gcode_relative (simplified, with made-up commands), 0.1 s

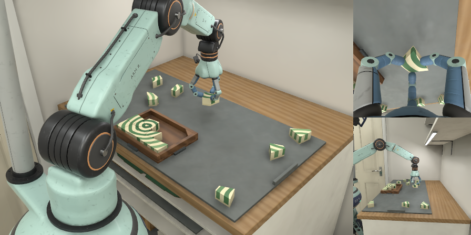R 606 195 959, 0 0 -100, 69 -73 1, 37, tips 0 -26 133, 23 14 132, -23 14 133. Base. Camera -275 -591 1592, 58 63 -52, 73 -69 -3

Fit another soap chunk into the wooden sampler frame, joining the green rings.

G91 G1 X-22.8 Y0.5 Z1.4 A0.1 B-0.1 C8.8 S22.0
